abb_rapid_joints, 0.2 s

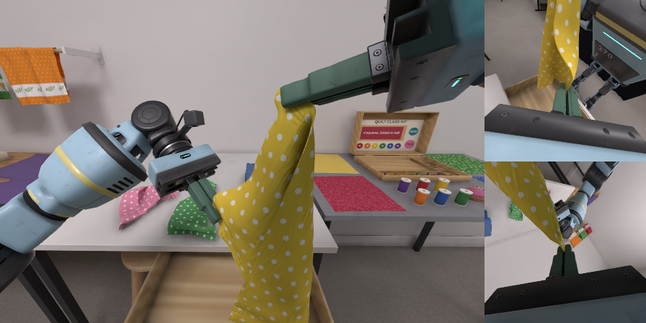R joints 140 47 -54 122 94 -58 -127, 444 -54 1187, 47 82 -33, -73 57 37, 2. L joints 119 22 -57 77 133 -101 -65, 487 42 1004, -58 -60 -56, -71 70 -2, 2. Torso joints 268. Base. Head 0 24. Camera 247 0 1203, 91 0 -41, 0 -100 0
T_ROB_R: MoveAbsJ [140.2,46.7,-54.3,122.3,94.3,-57.8,-126.8], vmax, fine, tool0;
T_ROB_R: g_MoveTo 1.9;
T_ROB_L: MoveAbsJ [118.6,22.2,-56.6,76.7,132.8,-101.5,-65.0], vmax, fine, tool0;
T_ROB_L: g_MoveTo 1.9;
Set_torso [268.3];
Set_base [0.0,0.0,0.0];
Set_head [0.0,24.1];

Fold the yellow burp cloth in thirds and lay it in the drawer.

T_ROB_R: MoveAbsJ [141.6,46.8,-55.8,122.8,91.0,-59.8,-117.0], vmax, fine, tool0;
T_ROB_R: g_MoveTo 0.0;
T_ROB_L: MoveAbsJ [120.1,24.3,-56.6,78.3,130.4,-100.5,-63.3], vmax, fine, tool0;
T_ROB_L: g_MoveTo 0.0;
Set_base [0.2,0.0,0.0];
Set_head [0.0,24.3];
